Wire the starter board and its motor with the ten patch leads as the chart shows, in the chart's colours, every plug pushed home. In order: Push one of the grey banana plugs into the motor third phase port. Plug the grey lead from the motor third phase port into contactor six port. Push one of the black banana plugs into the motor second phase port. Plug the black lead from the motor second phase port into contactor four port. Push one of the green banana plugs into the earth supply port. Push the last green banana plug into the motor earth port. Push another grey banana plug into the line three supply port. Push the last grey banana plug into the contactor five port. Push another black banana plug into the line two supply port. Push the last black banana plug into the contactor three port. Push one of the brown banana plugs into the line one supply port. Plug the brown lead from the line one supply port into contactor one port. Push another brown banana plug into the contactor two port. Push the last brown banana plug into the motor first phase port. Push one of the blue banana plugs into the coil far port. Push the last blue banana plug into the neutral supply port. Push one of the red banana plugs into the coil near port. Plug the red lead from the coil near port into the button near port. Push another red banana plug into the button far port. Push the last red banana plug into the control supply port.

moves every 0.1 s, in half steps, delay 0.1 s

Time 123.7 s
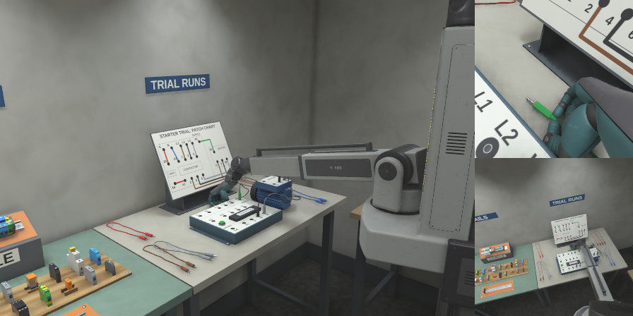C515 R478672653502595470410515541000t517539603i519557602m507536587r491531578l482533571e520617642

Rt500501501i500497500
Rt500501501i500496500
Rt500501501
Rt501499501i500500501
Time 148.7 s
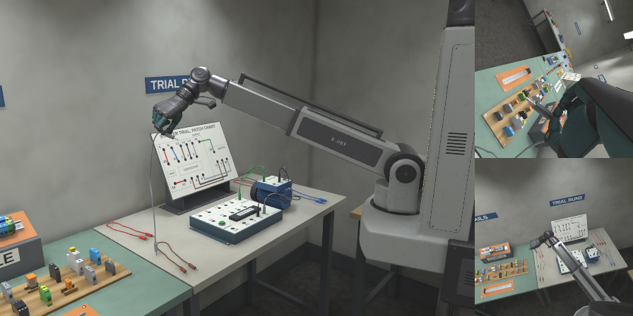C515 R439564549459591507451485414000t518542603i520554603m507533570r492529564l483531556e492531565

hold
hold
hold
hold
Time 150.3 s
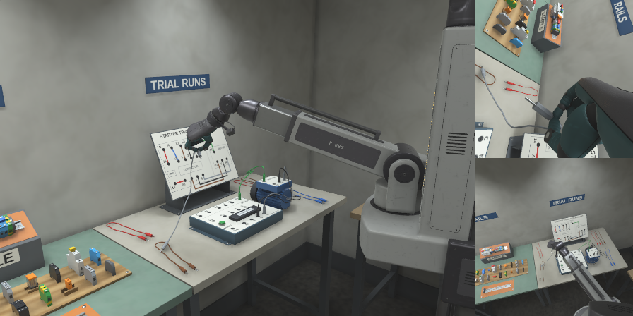C515 R465588588493585552401502483000t518542603i519554603m507532570r492529564l483531556e518549563

R544568580519568495500
R545568582520566496500
R545568582522566495500
R544568583521566494500
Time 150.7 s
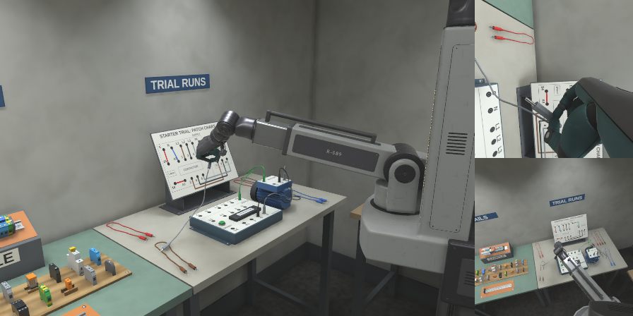C515 R476602605523577559405504532000t518542603i519554603m507532570r492529564l483531556e516563562

R544568583519568495500
R544568583519568495500
R544570583521566494500
R544572586519566495500
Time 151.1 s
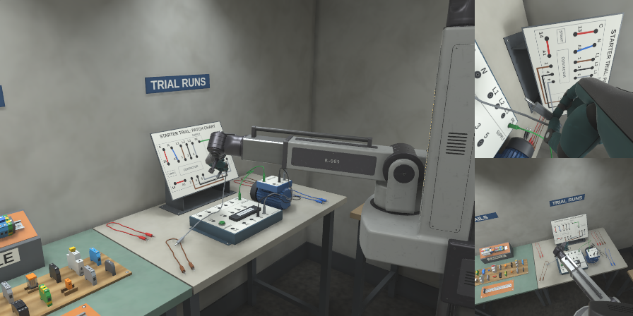C515 R485614620550570552428500569000t518542603i520554603m507532570r492529564l483531556e506579569

R544574583519566495500
R543574581518562493500
R538572569515546496500
R531568557509530498500
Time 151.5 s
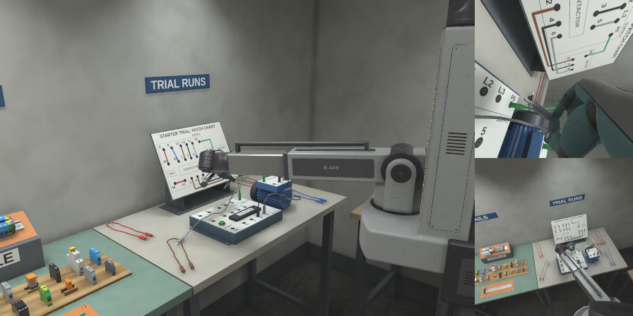C515 R497631639573561529471490595000t518542603i520554603m507532570r492529564l483531556e494597585

R523562538504516499500
R512554521
R505532509
Rt500503498i501496497
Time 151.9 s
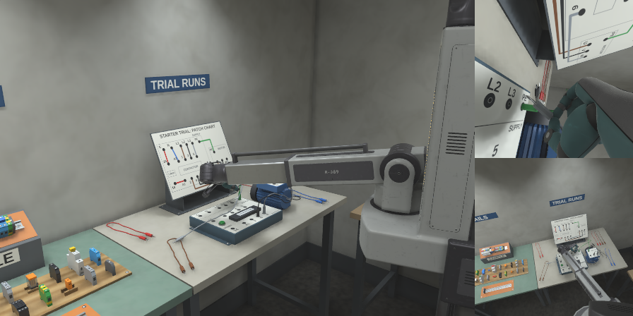C515 R501644645577560523480487597000t518542603i520554603m507532570r492529564l483531556e493610595

Rt500502499i500498498m500500501l501500502
Rm500500503r500500502l501500504
Rm500500504
Rm500501504r500501502l501500504
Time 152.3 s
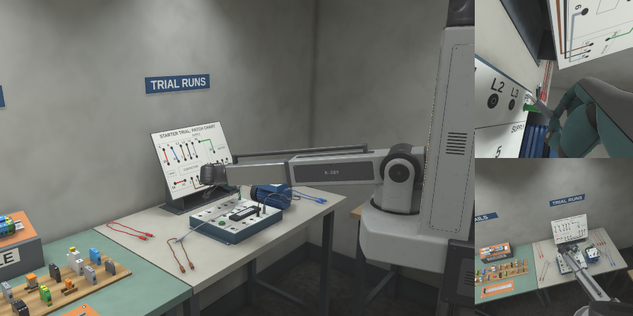C515 R501644646576560524480487597000t518542603i519555603m507532571r492529564l483531557e493611595

Rm500501503r500501501
Rl501500503
Rr499500500
R499500498m500500501
hold
R498500501
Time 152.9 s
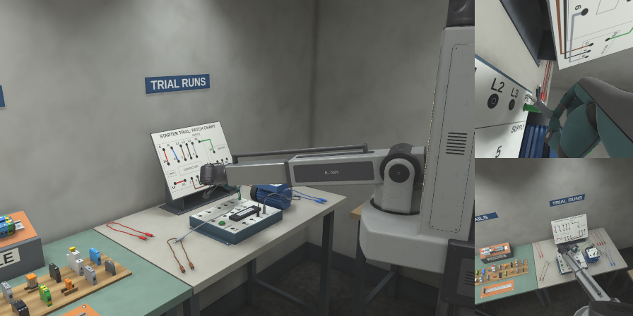C515 R501644645576560524480487597000t518542603i519555603m507533576r492530569l483530561e493611595

hold
R504502502497500497500
R510508502491498492500
R514514504487496487500
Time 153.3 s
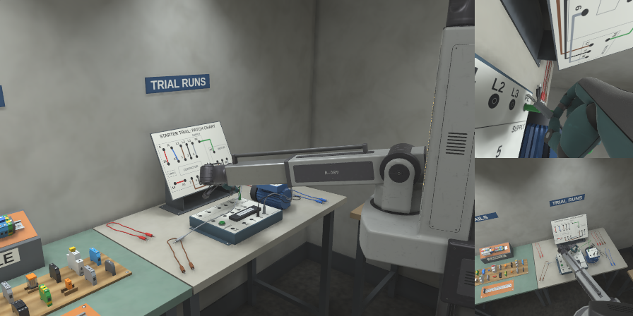C515 R501644645577560524480487597000t518542603i519555603m507533576r492530569l483530561e493611595

R515514503486496486500
R513510503488496489500
R507506502r500500499
hold
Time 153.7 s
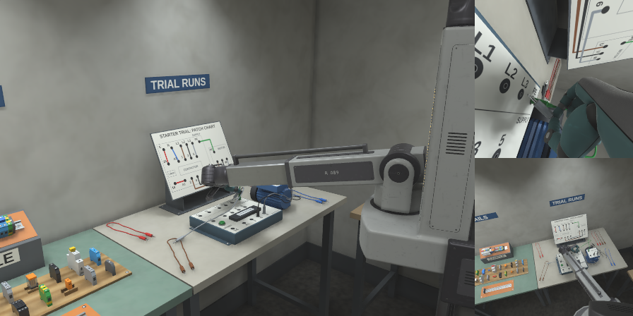C515 R505647646581554520477499597000t518542603i519555603m507533576r492530569l483530561e494613597

hold
hold
R498504501497500500500
R497510503494500499500
R497510503494500499500
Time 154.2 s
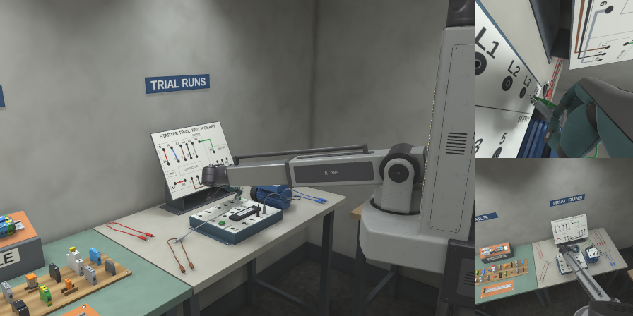C515 R505647646582554520476500597000t518542603i519555603m507533576r492530569l483530561e494613597

R498508501
R500506500
R497506500
R492500499498500507500
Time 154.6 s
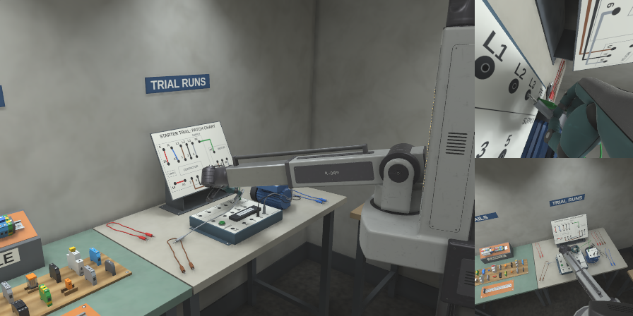C515 R504649646582554519476502597000t518542603i519555603m507533576r492530569l483530561e494614598

R487494497496500514500
R485492497495500517500i501497498
R483492498497500515500
R483494498497500515500
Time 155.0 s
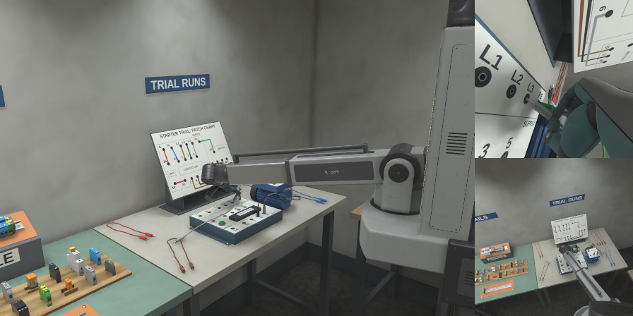C515 R502649645577561517476503597000t517542603i519555603m507533576r492530569l483530561e494611598

R483498498497500518500
R485504497497500518500
R486508499497500515500i500496498l501501500
R493510501496500508500t501503499m500500498r500500497
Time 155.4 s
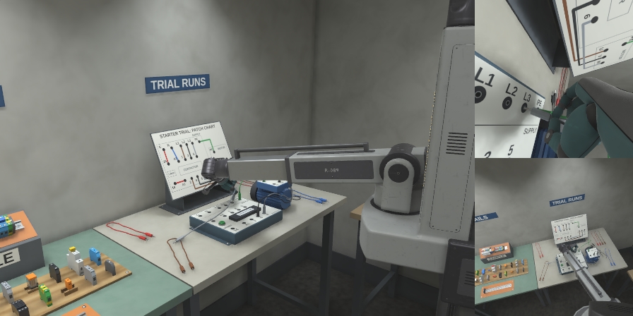C515 R498648644569571516476501597000t517542602i520555603m507533576r492530569l483530561e495607598

R503514503t501504499i501495498m500500497r500500496l501500498
R507514502t501505498i501495497m500499496l501500498
R505514503i501494497m500499496r500500496l501500498
R498514501t501506498r500499497l501500498
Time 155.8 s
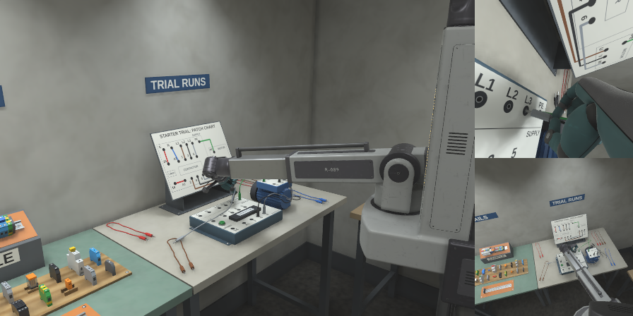C515 R498648644566574515476502597000t517542602i520555602m507533574r492530567l483531560e496606598

R494512499
R493512498m500500499
Rr499500498
hold
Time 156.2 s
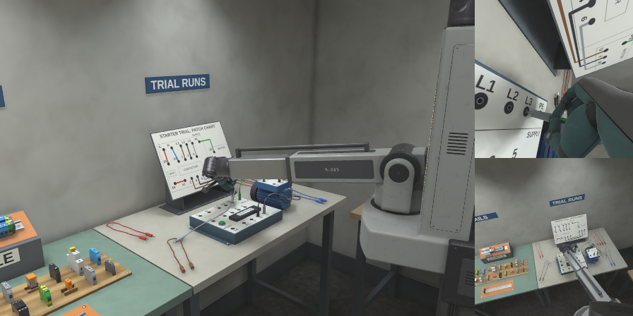C515 R497648644566574515476501597000t517542602i520555602m507532571r492529564l483530557e495606598

hold
R503516503t502507497i502492496r500500499
R502522506t502512494i502488493m500500501l501500502
R502526506t502514492i502486491l501500501
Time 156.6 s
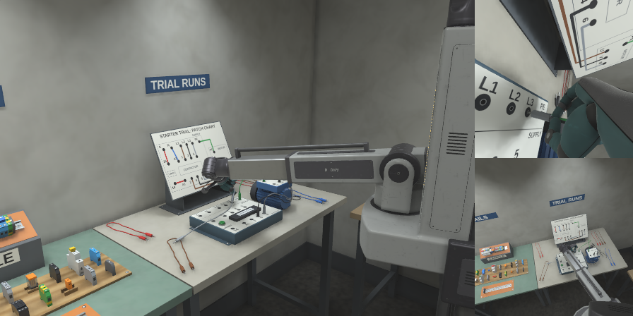C515 R497649644566574515476501597000t517542602i520555602m507532570r492529564l483530557e495606598

R503528503m500501500
R503530503m500500499
R505532503
R505530503
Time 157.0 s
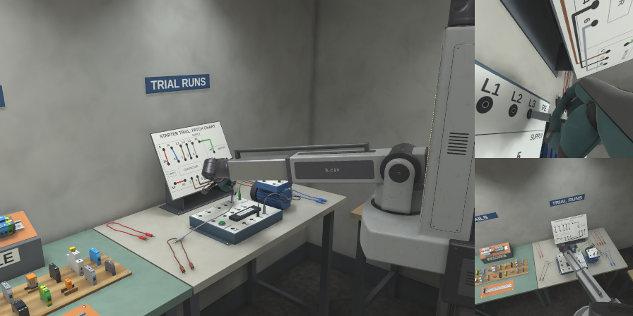C515 R497650644565574516475501597000t517542601i520553600m507533571r492529564l483530557e495608599

Rl501501500
Ri502488494
hold
hold
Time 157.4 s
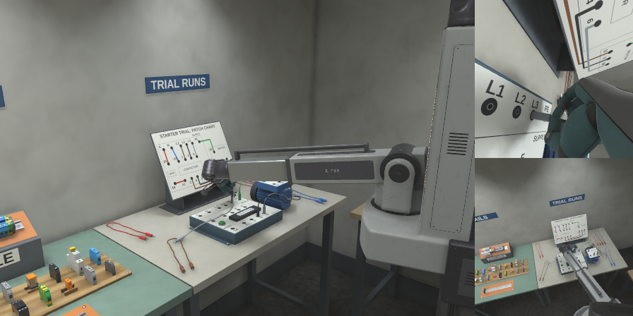C515 R496651644565574516475501597000t517542601i520553600m507532570r492529564l483531557e495608599

hold
R503506503i502489494l500500501
R500494503t502508497i501494497m500500503r499500503l500500502
R500492503t501497502i499505502m500501507r500499506l500500509
Rt500489502i498513503m499501512r499501509l500501509
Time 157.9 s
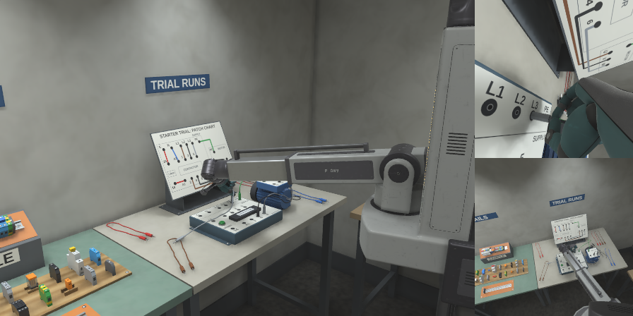C515 R496651644566574515475502597000t517542602i520553602m507532571r492529564l482531557e494608598

R503494503t500487502i498514503m499503513l500501510
Rt500487501i498510502r500501505
Rt500494500i499503501m500503506r500501503
R498496501t500499500m500502504r500501503
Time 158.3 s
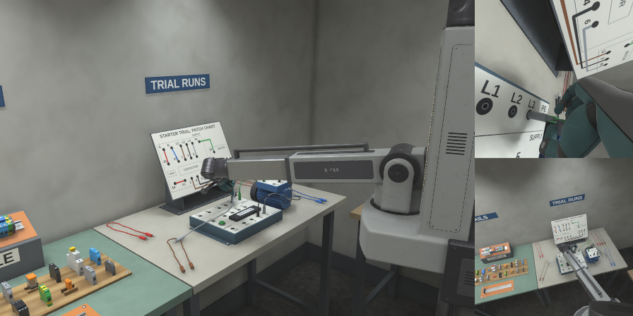C515 R496649644566573515476502597006t517529604i518567605m506535584r492530574l482531567e494607598

R494488499m500502504l500501502
R489480499m500502503
R486472499r500501501
R483466495t500502500i500498500m500500499
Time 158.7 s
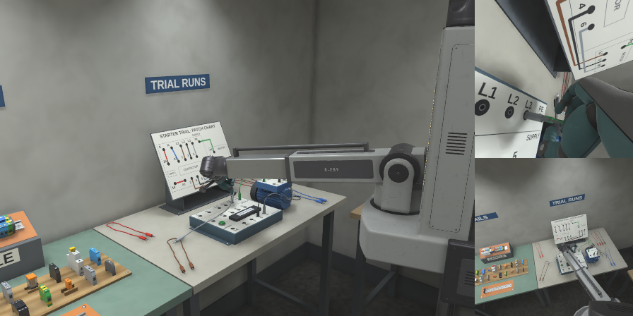C515 R495647644566573515476502597009t517528604i518567605m506537588r492531577l481532570e493605598

R474462480500500503500t500505500i501495499l501500501
R463462463498498504500t501504498i501496498m500499497r500500499l501500500
R454476437494492512500t500500499i500499500m500499499r499500500l501500501
R449494415491488520500t500501500i500499500
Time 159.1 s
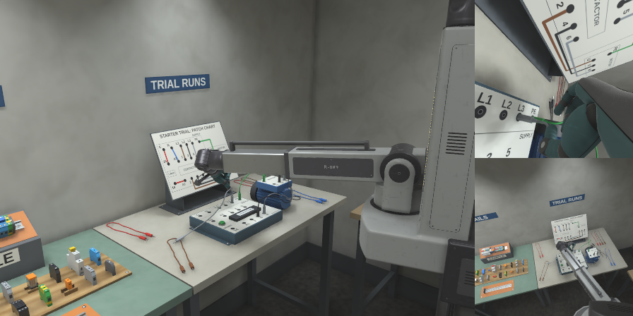C515 R489639639565575515475502597003t518532604i518563604m506537587r492532578l482532570e489597594

R449506402489486527500t500503499i501494498m500499499r500499498l500500499
R450512399487484528500t500499501i500499500m499500500r500500499l500501500
R450516399487484528500t500501500i500499500
R450520399487484528500t500500501i500503501m500501501l501500501
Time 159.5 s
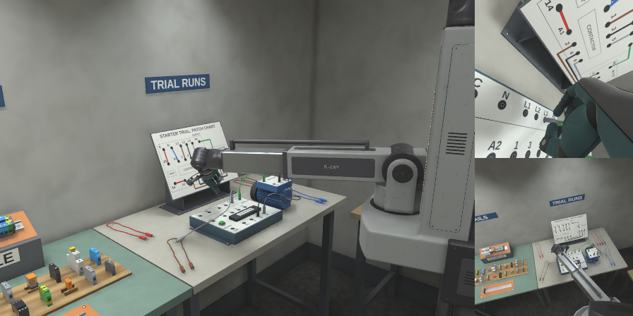C515 R479639622551584515466503594000t518533603i519560604m507536586r491531578l482532570e490593578

R451522398487484531500
R451524398487482531500i500501500
R453528404487484528500
R456532410486486527500
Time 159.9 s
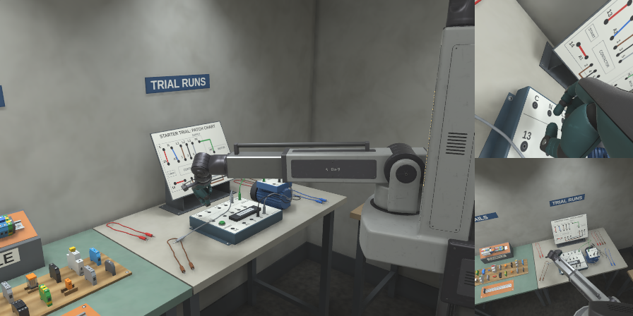C515 R466644597528595513452502588001t518534604i519562604m506537587r491532578l482532570e493594562

R461534421488488523500
R468536435493490516500
R480542459496494511500
R489544480
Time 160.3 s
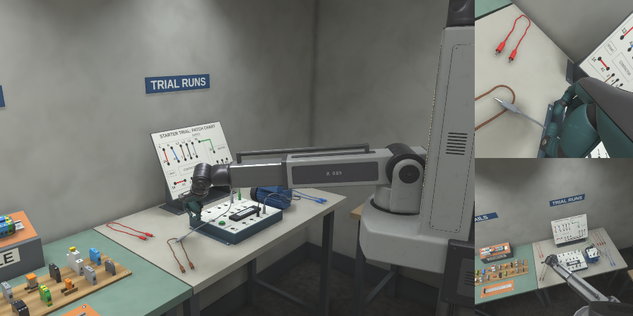C515 R457651579512599507444500583001t518534604i519562604m506537587r491532578l482532570e495599550

R495528494
R499510498
hold
hold
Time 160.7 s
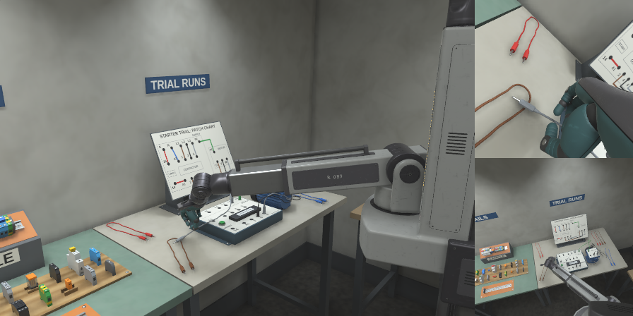C515 R456657576509599507443500582001t518534604i519562604m506537587r491532578l482532570e495604548

R500500503
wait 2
R501500504
hold
R500500503
hold
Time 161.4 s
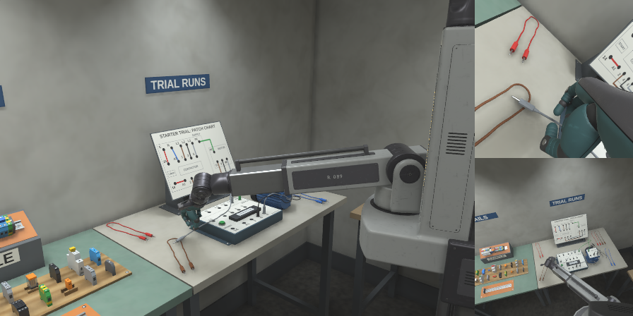C515 R456657576509599507443500582001t518534604i519562604m506537587r491532578l482532570e495604548

hold
R493506501498498501500
R486512499497496503500
R487524500497496503500
R493534501497496503500
R497524500
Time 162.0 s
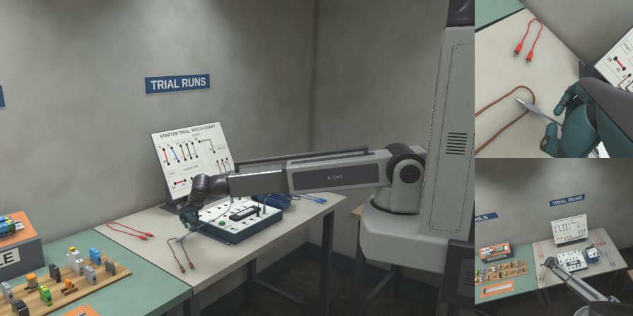C515 R454660576508600505441500581001t518534604i519562604m506537587r491532578l482532570e494606549

R498508501
hold
hold
R491504508498500501500
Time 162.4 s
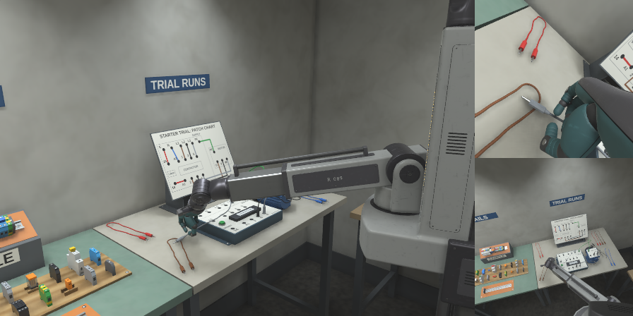C515 R453663576507600505440500580001t518534604i519562604m506537587r491532578l482532570e494609549

R481510515498498504500
R480516516
R486518514
R493520511
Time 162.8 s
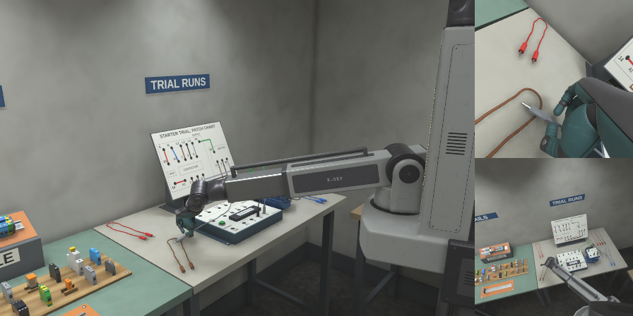C515 R450666578505600504440500580001t518534604i519562604m506537587r491532578l482532570e491611551

R501520507
R504514505
R503510503
hold
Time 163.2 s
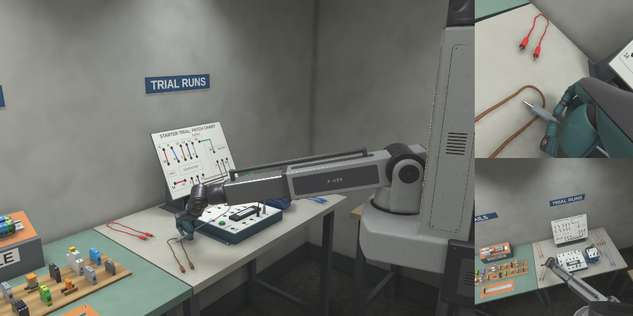C515 R450669579505600504440500580001t518534604i519562604m506537587r491532578l482532570e491614553

hold
Rt500502500i500499500
Rt500505500i500496500
hold
Ri501496499
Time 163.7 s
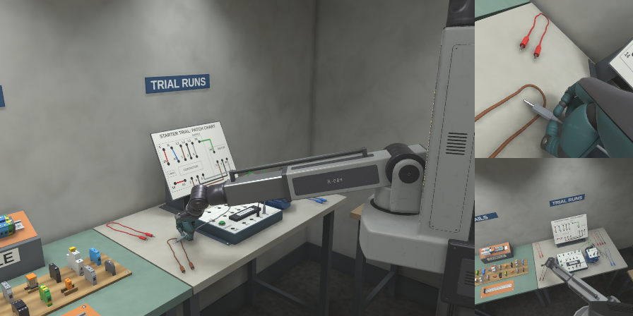C515 R450670579505600504440500580000t518536604i519560604m506537587r491532578l482532570e491615553

Rt500502500i501495499
Ri501495499
Rt500502500i500496499
Rt500502500i501495498
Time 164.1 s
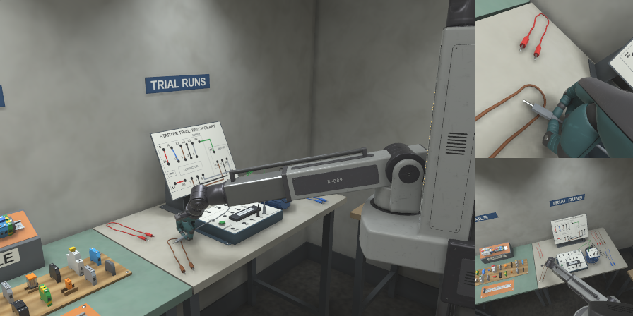C515 R450670579505600504440500580000t518539604i520555604m506537587r491532578l482532570e491615553

Rt500503500i501495498
hold
Rt500501498i500497497m500499499
Rt500503497i500495496m500498496r500499496l501500497
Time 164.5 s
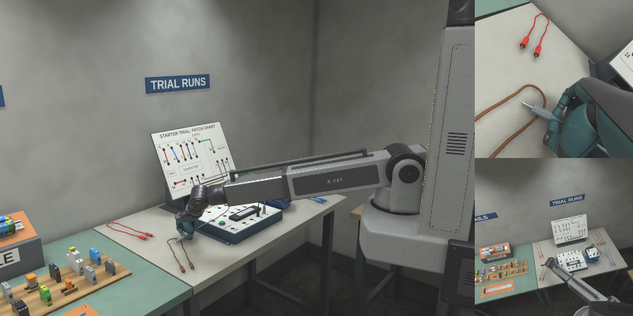C515 R450670579505600504440500580000t518540605i520554604m506537587r491532578l482532570e491615553

Ri500496497l502499496
R501494502t500503499m500498496r500499496
R501488502m500498496r500499496l501499496
R500480503m500498496r500499496l501500497
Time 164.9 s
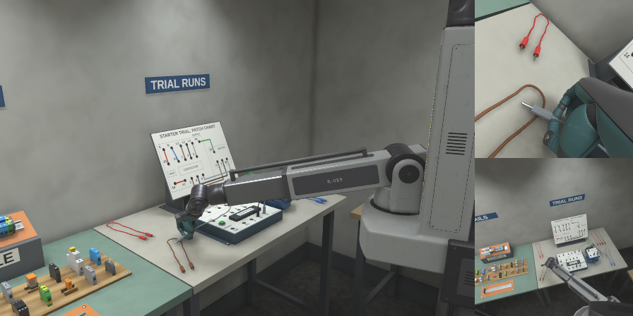C515 R450669579505600504440500580000t518539604i519554603m506534583r491531575l483531566e491615553

R498474501m500499496r500499496
R498472501r500499496l501500498
R500474503m500500497
R500484503r500500497
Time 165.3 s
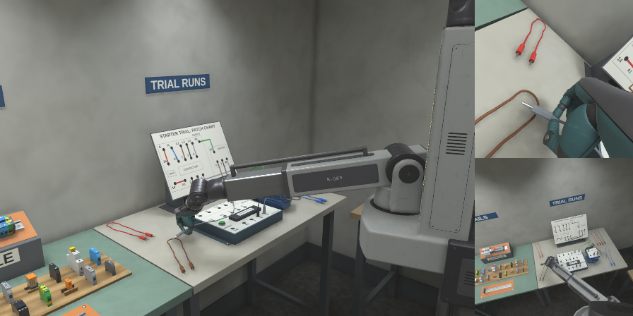C515 R450664579505600504440500580000t518539604i519554603m507533578r492530571l483531563e491610552

hold
hold
R501500502
hold
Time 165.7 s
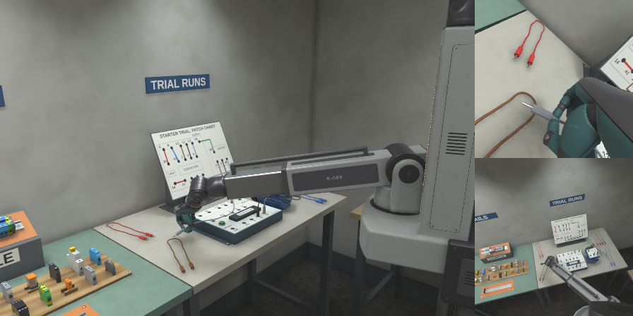C515 R450662579505600504440500580000t518539604i519554603m507533577r492530569l483530562e491609553

hold
hold
R508476509
R519454521502500499500
